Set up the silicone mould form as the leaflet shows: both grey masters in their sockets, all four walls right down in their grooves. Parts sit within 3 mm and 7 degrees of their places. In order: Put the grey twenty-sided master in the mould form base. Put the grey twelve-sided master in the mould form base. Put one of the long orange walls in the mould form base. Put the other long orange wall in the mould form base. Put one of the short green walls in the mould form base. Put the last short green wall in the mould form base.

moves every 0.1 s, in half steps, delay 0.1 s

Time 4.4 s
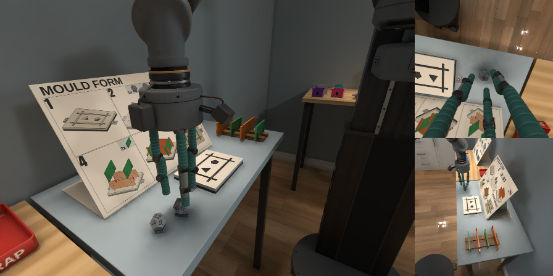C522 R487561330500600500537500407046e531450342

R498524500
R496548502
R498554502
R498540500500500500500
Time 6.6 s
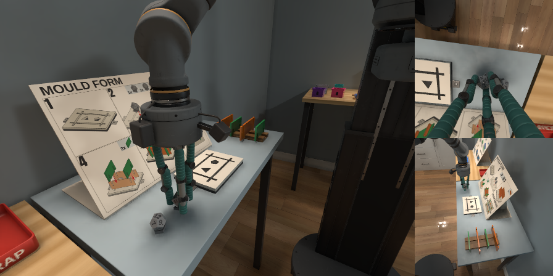C522 R487565333500600500522500403030e530452343

R517488556500538498500
R517498560500538498500
R519500561502538498500
R521500559502538498500
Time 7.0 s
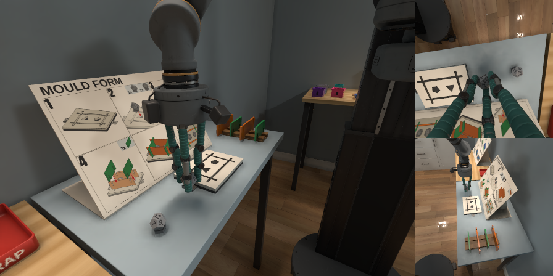C522 R491563346501600500494500400030e531446351

R519500559502538500500
R519500561500536500500
R519500559500536498500
R519502559500536498500
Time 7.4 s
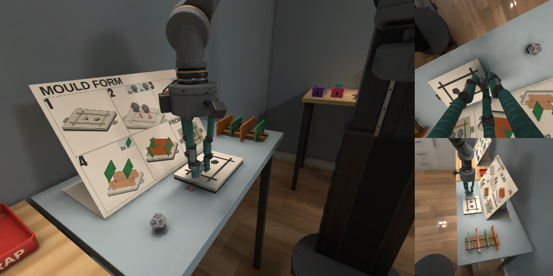C522 R495563357500600500469500405030e531443359

R516510552502532500500
R513516544502526500500
R509516523502514498500
R503512508500506500500
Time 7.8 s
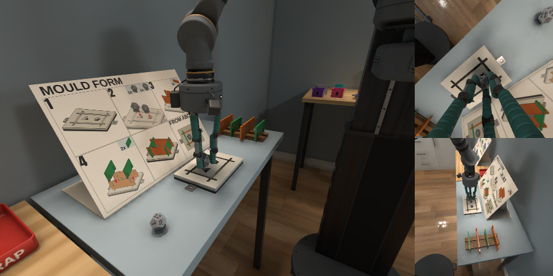C522 R498565367501600500449501414030e531444365

hold
hold
hold
hold
